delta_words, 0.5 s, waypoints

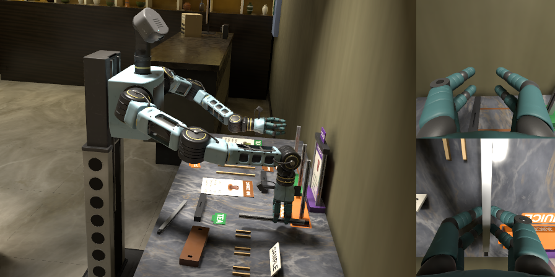R 283 733 1283, 0 100 0, 9 0 100, 6, tips 18 -10 129, 19 12 131, -19 12 131, -19 -10 130. L 377 609 1908, 100 -1 -10, -10 4 -99, 34, tips 18 25 131, 19 -25 131, -19 -25 131, -19 25 131. Base. Camera 782, 2 34 94, 100 -5 0

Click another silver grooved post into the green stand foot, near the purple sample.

R left 100 up 60 near 91 tipaway 0 close 6t500531479i500454457m500454457r500545459 L near 1 close 1t500501500i500500500m500500500r500500500 B500500500
